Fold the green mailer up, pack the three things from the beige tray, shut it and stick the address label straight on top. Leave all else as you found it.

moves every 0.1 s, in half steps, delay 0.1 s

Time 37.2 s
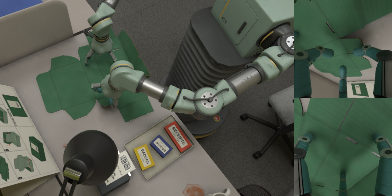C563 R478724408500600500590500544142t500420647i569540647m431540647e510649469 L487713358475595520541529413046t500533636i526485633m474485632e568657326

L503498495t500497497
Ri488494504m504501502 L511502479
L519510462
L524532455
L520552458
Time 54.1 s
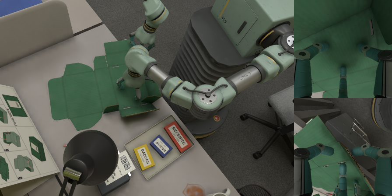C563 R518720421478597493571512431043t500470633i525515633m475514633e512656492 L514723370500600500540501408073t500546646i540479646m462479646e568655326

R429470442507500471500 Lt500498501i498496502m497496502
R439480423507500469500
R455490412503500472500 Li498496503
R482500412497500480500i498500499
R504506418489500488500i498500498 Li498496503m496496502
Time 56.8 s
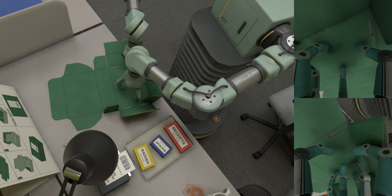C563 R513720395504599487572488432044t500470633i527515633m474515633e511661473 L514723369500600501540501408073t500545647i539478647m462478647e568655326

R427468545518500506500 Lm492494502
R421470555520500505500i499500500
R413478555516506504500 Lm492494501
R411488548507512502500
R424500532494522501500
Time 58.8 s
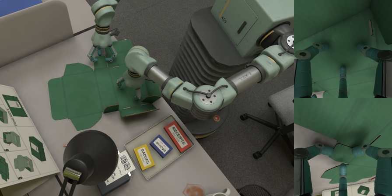C563 R475725408495595468529471409045t500468633i526515633m474515633e513668487 L514723369500600501540501408073t500545646i539478647m461478646e568655326

R507500480t500503500
R508494482
R506488484t500506500 Li498493502m490491502
R506480484t500508499
R506472482t500510498
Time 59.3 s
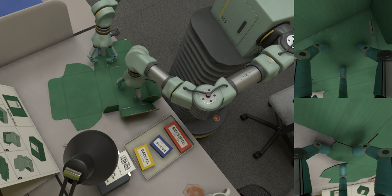C563 R476724407495595469528472408048t500464635i526515633m474515633e513668486 L514723370500600500540501408073t500545647i539478646m461479646e568655326

R507464480t500512496 Lm489490502
R510458475t500513495
R512458468t500514494 Li498492502
R515458461t500515494
R516468459t500514495
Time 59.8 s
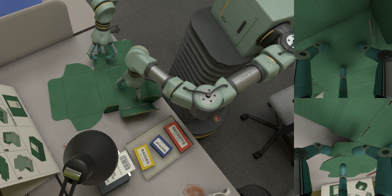C563 R476716405494595469528472408046t500467633i526515633m474515633e512664485 L514723369499600501540501408073t500545647i539478646m461479647e568655325

R514484467 Lm489489501
Li499492502
Rt500499504
Rt500496505
Rt500494507
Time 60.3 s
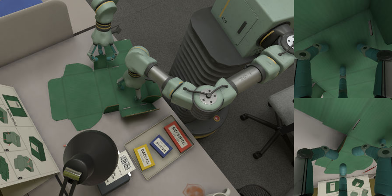C563 R477712400494595468529471409037t500480627i526515633m474515633e511661481 L514723369500600501540501408073t500544647i539477647m461477647e568655326

Rt500492507
Rt500491507
Rt500491507 Li499493501m493494501
Rt500492506 Li499495501m493494500
Rt500494506 Lt500496500i495501500m504503500
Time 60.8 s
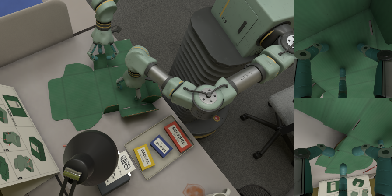C563 R477712401494595468529471409043t500471632i526515633m474515633e511661482 L514723369499600501540501408079t500545647i539478646m455473647e568655326

Rt500497504 Lt500492499i491505499m511507499
Rt500502498 Lt500488498i486508498m516511498
hold
R497498511t500503497 Lt500490499i489505499m512508499
R492502527 Lt500494500i496502501m506504501
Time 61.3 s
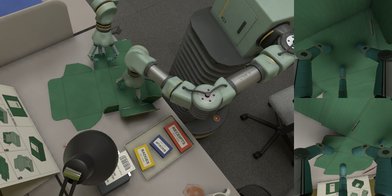C563 R478713400495595468529471409044t500469634i526515633m474515633e511662481 L513724369500600499540500408066t500544646i532482645m464478645e568655326

R488516542 Lt500496500i501499501m501501501
R486540549 Lt500497501i503498502m499500502
R488558540 Lt500498501i504497502m498499502
R491564523 Lt500499501i505496502m497499502
R499552502 Li506496502
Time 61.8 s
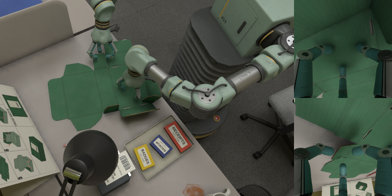C563 R475720408495595468529471409044t500470633i526515633m474515633e513664487 L513724370499600499541499409064t500544646i531483644m465480645e568655326

R504532483 Lm496498501
R509512471 Lt500500501
R510502466 Lm495498502
R511486468 Li507495503
R509462469
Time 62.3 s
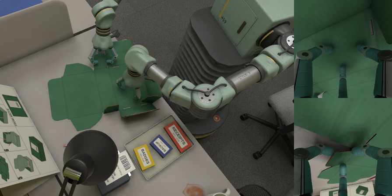C563 R477725404495595468529471409044t500470633i526515633m474515633e513668485 L513724370500600499541499409064t500544646i531483644m465480645e568655327

R509444463 Lm495497502
R514438449
R520450433
R523466420 Li507495502
R525488413
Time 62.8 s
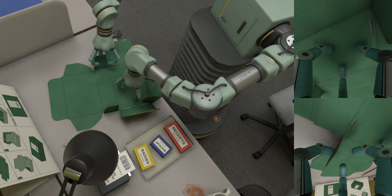C563 R479715395495595468529471409044t500469633i526515633m474515633e511663478 L513724370500600499541499409064t500544646i531483644m465480645e568655326

R524510415t500501499
R521528429
R517540444
R512542460
R508540473
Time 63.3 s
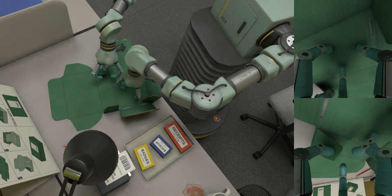C563 R484718380495595468529471409044t500470632i526515633m474515633e512664464 L513724369500600499541499409064t500544646i531483644m465479645e568655327

R504530484
Rt500501500
R501508498
hold
hold
R496480509t500505501i496498500m504497500 L506536499
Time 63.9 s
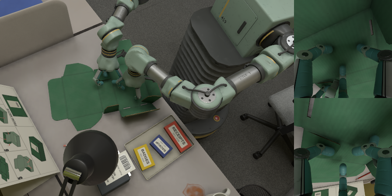C563 R485723377495595468529471409043t500471632i526515633m474515633e514668461 L513724369500600499541499409064t500544646i531483644m465479645e568655327

R493460522 L506540499
R485444545t500505500i496498500m504497500
R479448563502500500500t500503500i496498500m505498500
R473466565511500501500t500503500i496498500m504498500
R468488554520500505500i497498500
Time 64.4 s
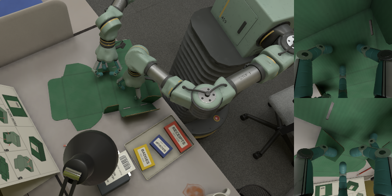C563 R482715385495595469529471409031t500477633i521512633m480512633e512664467 L513724369499600498541499409064t500544646i531483644m465479645e568655327

R469504541529502507500t500501499i496497498m504498498
R465508534529502509500t500501500i497498500m502499500
R465508525522502507500t500501499i497498499m503498499
R465506517t500505497i493496496m507496496
R474504511t500501500i499500500m501499500
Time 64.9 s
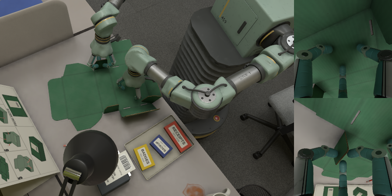C563 R475715393490598485529488405022t500479632i516509632m484509632e511657466 L513724369499600498541499409064t500544646i531483644m465479645e568655327

Rt500503499i496498498m504498498
Rt500499502i503502503m497502503
Rt500502501i500500502m500500502
Rt500501500i499499500m501499500
Rt500502501i500500501m500500501
Rt500502499i497498498m503498498
Rt500503501i498499501m502499501
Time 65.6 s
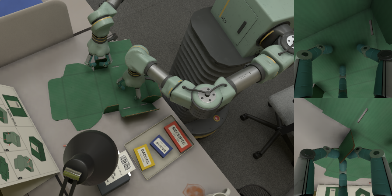C563 R473716395489598486529490405016t500483632i513508632m487508632e511657465 L513724369499600498541499409064t500544646i531483644m465479645e568655327

Rt500502499i497499499m503499499
R498500500t500506497i493496496m507496496
Rt500501500i499499500m501499500
Rt500503499i496497498m504497498
R500500500t500507496i491495494m509495494
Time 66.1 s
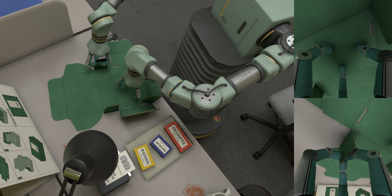C563 R473716395489598486529490405006t500487631i509505630m491505630e511657465 L513724369499600498541499409064t500544646i531483644m465479645e568655327

R500500502t500512491i485491487m515491487
Rt500512491i485492486m515491486
Rt500514491i485491487m515490486
R507494502
R516488504i485490487
